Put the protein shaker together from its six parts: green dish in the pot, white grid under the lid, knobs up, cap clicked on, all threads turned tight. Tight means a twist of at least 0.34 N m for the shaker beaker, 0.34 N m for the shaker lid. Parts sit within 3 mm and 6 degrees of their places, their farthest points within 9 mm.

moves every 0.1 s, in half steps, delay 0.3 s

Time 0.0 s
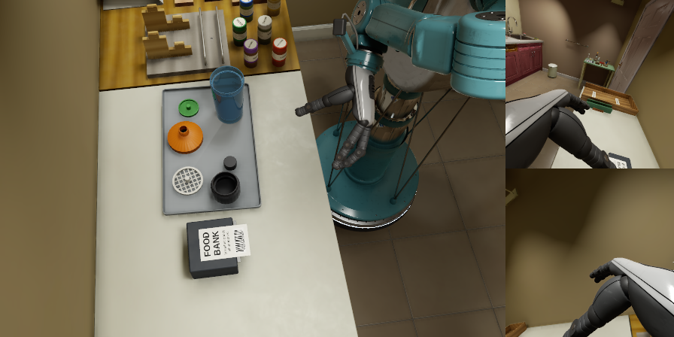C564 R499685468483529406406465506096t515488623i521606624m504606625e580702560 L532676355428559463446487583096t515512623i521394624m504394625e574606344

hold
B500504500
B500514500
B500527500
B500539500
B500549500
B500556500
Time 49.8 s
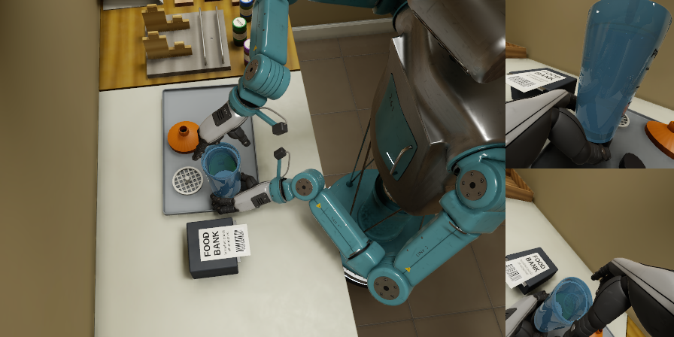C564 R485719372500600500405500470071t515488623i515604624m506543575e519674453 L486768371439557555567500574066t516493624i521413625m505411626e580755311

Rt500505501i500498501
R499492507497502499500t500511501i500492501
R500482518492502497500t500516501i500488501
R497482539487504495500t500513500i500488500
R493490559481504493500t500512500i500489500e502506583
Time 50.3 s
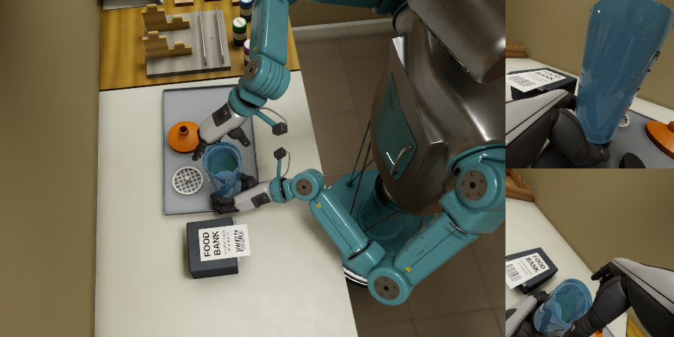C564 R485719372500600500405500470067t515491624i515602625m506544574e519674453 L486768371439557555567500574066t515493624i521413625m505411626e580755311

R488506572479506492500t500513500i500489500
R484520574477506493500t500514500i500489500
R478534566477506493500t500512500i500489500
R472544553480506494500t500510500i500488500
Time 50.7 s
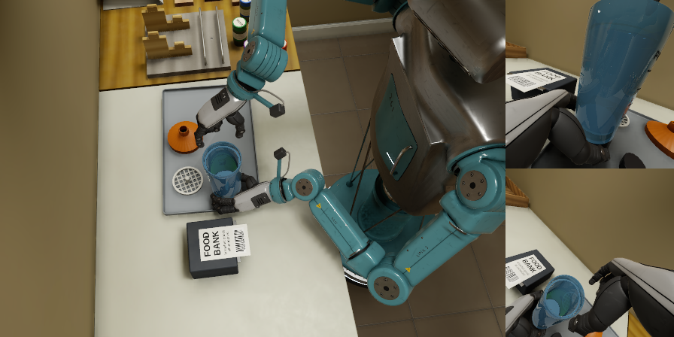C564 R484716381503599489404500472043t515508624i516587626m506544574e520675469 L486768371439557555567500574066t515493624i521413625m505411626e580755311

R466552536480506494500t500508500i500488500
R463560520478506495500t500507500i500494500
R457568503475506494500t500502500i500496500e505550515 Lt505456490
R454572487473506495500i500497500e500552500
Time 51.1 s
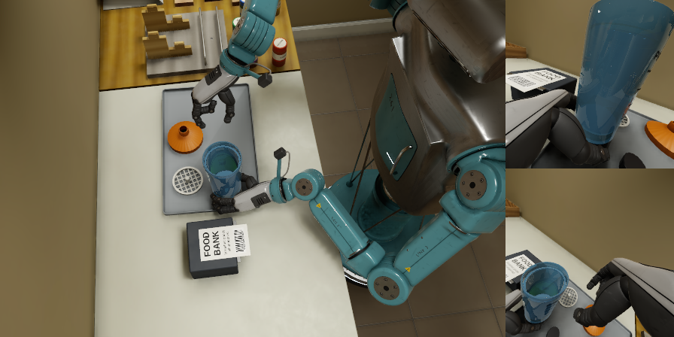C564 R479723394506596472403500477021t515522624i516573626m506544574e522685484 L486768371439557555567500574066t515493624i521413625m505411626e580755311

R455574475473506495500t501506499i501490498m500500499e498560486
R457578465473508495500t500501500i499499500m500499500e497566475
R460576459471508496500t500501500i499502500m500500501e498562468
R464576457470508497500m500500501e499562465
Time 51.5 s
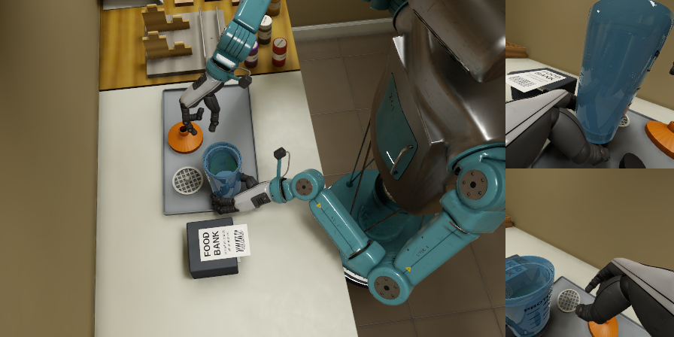C564 R470737393509589455402500481014t515526624i516566626m506544574e522697484 L486768371439557555567500574066t516493624i521413625m505411626e580754311

R468574462472508498500
R476570469474506497500
R485558478481506498500
R493546490487504500500
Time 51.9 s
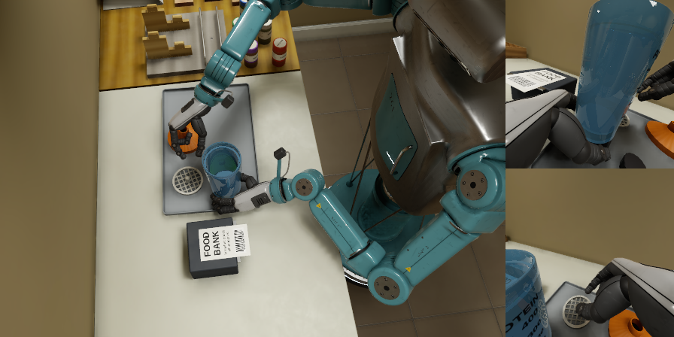C564 R462753384509577437401500486012t515528624i515566625m506544575e522710477 L486768371439557555567500574066t516493624i521413625m505411626e580755311

R498536496
R499528498
R499524498
R500522500
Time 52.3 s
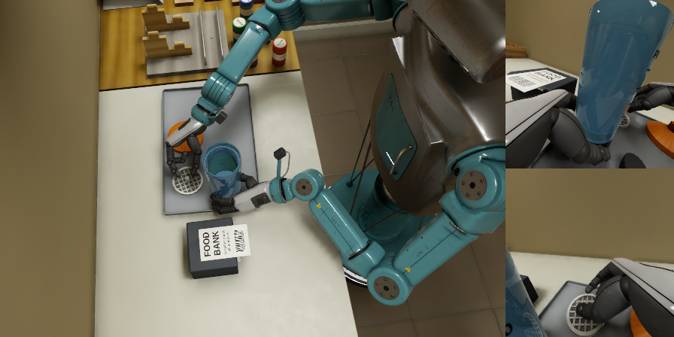C564 R459765380508568427401500489012t515527624i515566626m506544575e524719473 L486768371439557555567500574066t516493624i521413625m505411626e580755311

R500516500
hold
hold
hold
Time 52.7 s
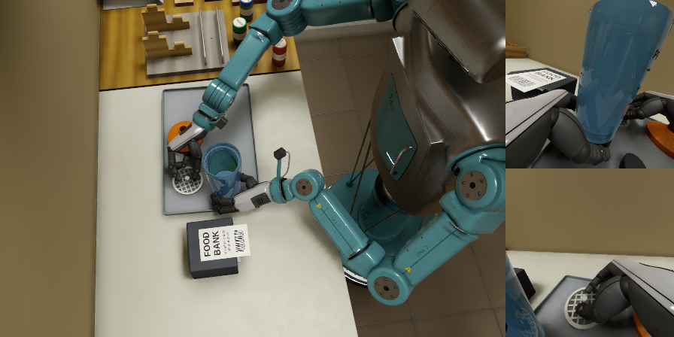C564 R459770380508568427401500490012t515527624i515566626m506544575e524721472 L486768371439557555567500574066t516493624i521413625m505411626e580755311

hold
R498500501
Rt500503500i500497500
Rt499505500i500495500
Ri500495500
Rt500505500i501494500
Rt500504500i500494500
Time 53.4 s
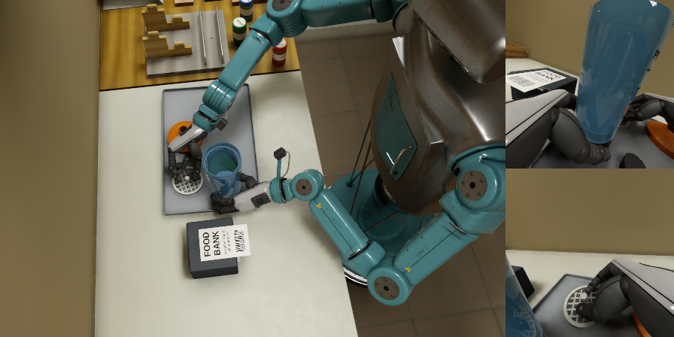C564 R459770380508568427401500490011t515529624i515565626m506544575e524721472 L486768371439557555567500574066t516493624i521413625m505411626e580755311

Rt500504500i500494500
Rt500501500i500497500
Rt501505498i501494498m500500499
Rt501510497i502490496m500500497
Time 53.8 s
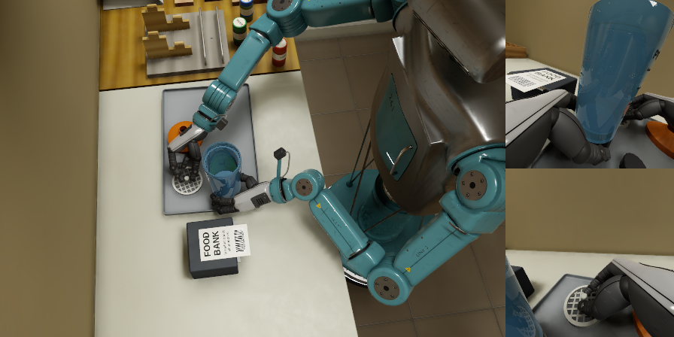C564 R459770380507568427401500490002t515534625i516559626m506543575e524721472 L486768371439557555567500574066t516493624i521413625m505411626e580755311

Rt501514495i502487494
R500498500i502488495m500500497
R500486500t501514496i502488496m500500497
R501470502500502500500m500500497
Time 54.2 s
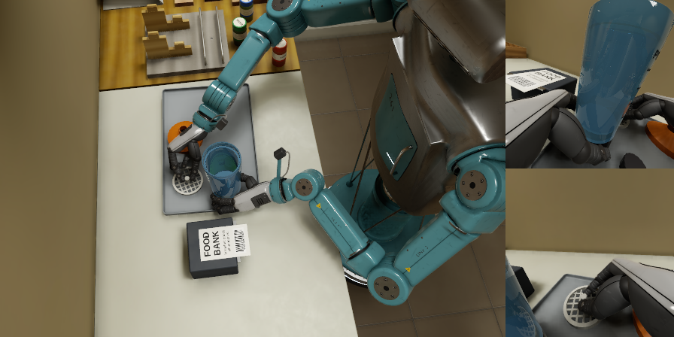C564 R459770380507568427401500490001t515534624i516556625m506544573e524721472 L486768371439557555567500574066t516493624i521413625m505411626e580755311

R502448504500504500500m500500497e496480520
R505428506499506498500e497472526
R511412513499508498500i502487495m500500497e498468534
R517402521500510500500e501466539
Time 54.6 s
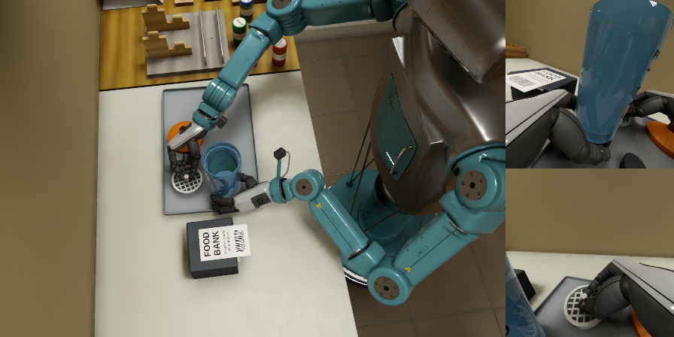C564 R459765380507568427400500491000t515535624i516557626m506544570e524719474 L486768371439557555567500574066t516493624i521413625m505411626e580755311

R521398525500512500500e503464543
R525398528500512500500m500500497e505460542
R528402531500510500500e506458539
R531402532500510500500e506458537
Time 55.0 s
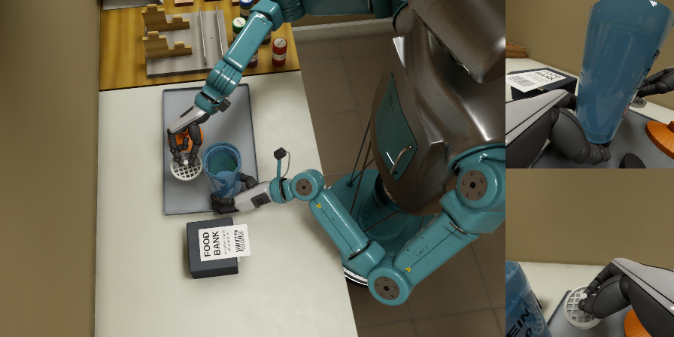C564 R462746383502568427400500497000t515535624i516557625m506544567e524711482 L485768371439557555567500574066t516493624i521413625m505411626e580754311

R534404530500510500500m500501498e507458532
R537404527500510500500e506456526
R540404523499510498500e504450522
R543406515501510497500
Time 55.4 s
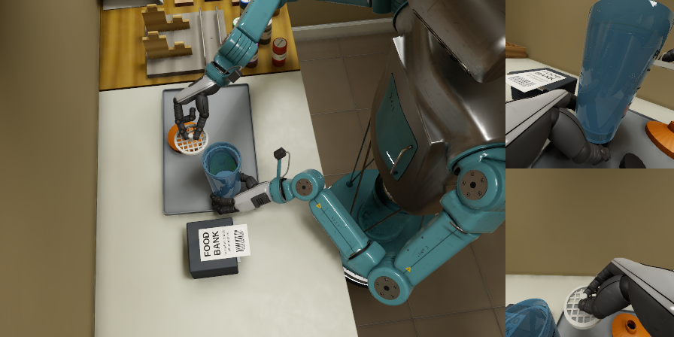C564 R468725390495568427400500506000t515535624i516557625m506544564e526703490 L486768371439557555567500574066t516493624i521413625m505411626e580754311

R541414503502510499500
R540428490500510500500
R534448475500508500500
R528470460500506500500
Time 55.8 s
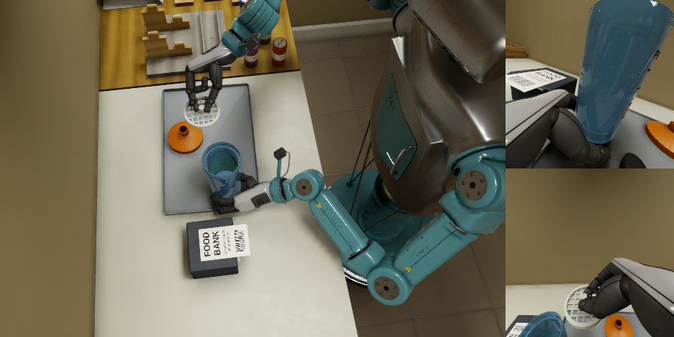C564 R475707394490568427401500513001t515535624i516557625m506545563e526695493 L486768371439557555567500574066t516493624i521413625m505411626e580755311

R521494446500506500500
R515518435500506500500
R509546431500508500500e480510434
R505570436500510500500e483524437 Li499529496m499515498
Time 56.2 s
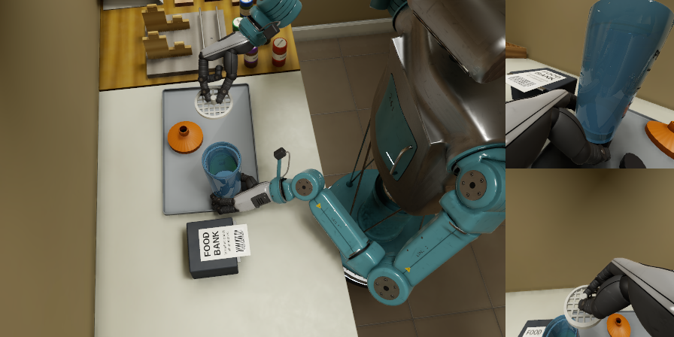C564 R483695388485568428402500520001t515535624i516557625m506545563e522688484 L485768371439557555567500574066t516493624i521413625m505411626e580755311

R503586450500512500500e488538448
R501592464500510500500e494548463
R499574480500508500500e499540479
R499552494e500530491
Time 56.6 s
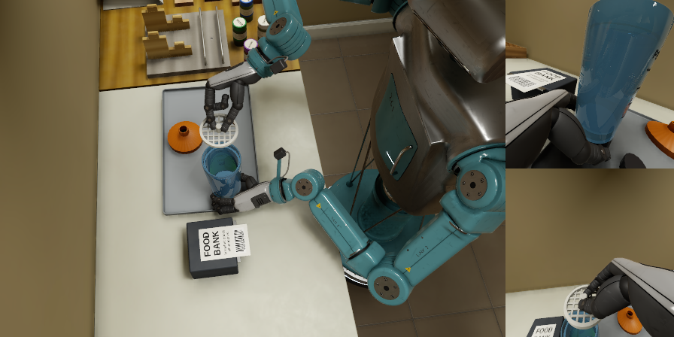C564 R485706375481568429404500526001t515535624i516557625m506545563e518693471 L486768371439557555567500574066t516493624i522413625m505411626e580754311

R500526500e502514499
hold
R500500500
hold
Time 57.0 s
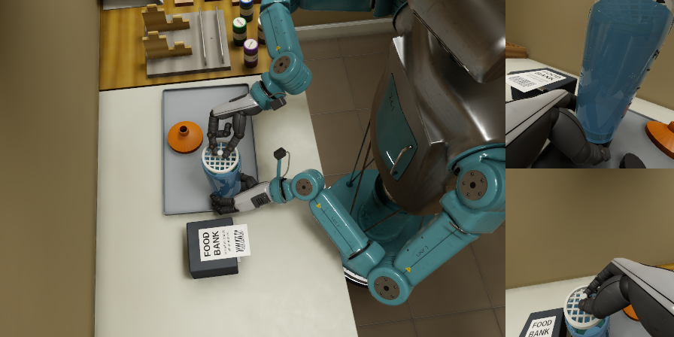C564 R485720371477568430405500531001t515535624i516557625m506545563e518699468 L486768371439557555567500574066t516493624i522413625m504411626e580755311

hold
hold
R497500499506502490500
R495500498516502481500
R496496495525500483500
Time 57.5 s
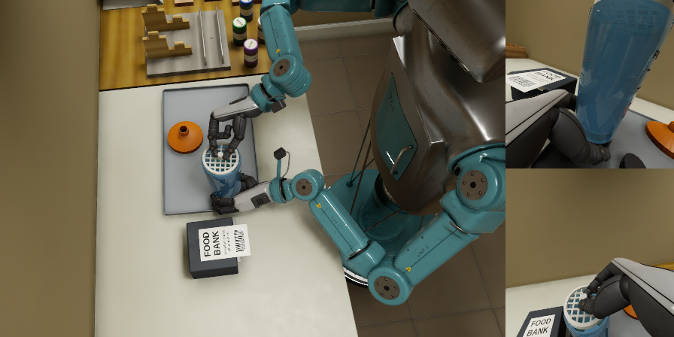C564 R485720371477568430405500531001t515535624i516557625m506545563e518699468 L485768371439557555567500574066t516493624i522413625m504411626e580754311

R499492494531498490500
R500498496522500494500
R499506498
R499510498502500499500
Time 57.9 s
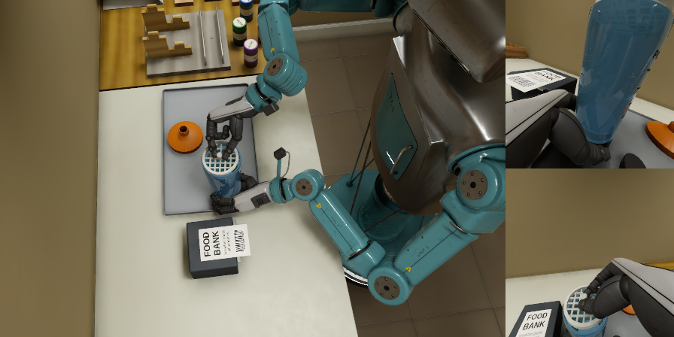C564 R484720371484579440405505532001t515535624i516557625m506545563e517693462 L485768371439557555567500574066t516493624i522413625m504411625e580754311

R498510496
R498510496492500502500t502514495
R501512502485500505500
R501514506482500504500e503520530
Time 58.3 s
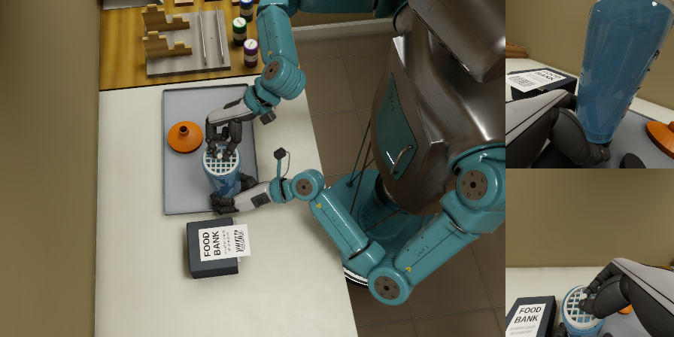C564 R484721370486583446406505532001t515535624i516557625m506545563e517693460 L485768371439557555567500574066t516493624i522413625m504411625e580754311

R501516506482500504500
R500510504
hold
R500500500
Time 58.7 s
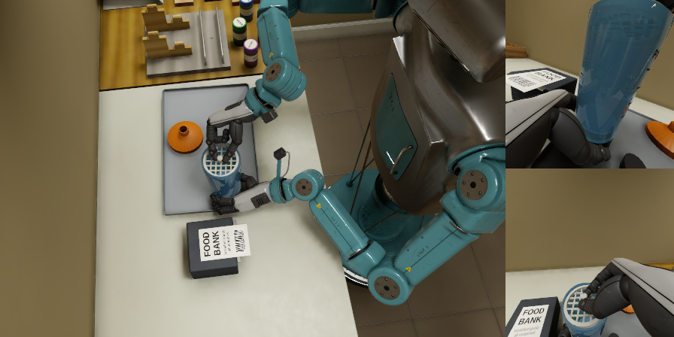C564 R484724371484577438405506532001t515535624i516557625m506545563e518698465 L485768371439557555567500574066t516493624i522413625m504411625e580754311

hold
Rt502510497i502491497
Rt501503499i501497499
Rt500499500i500501500
Rt500499500
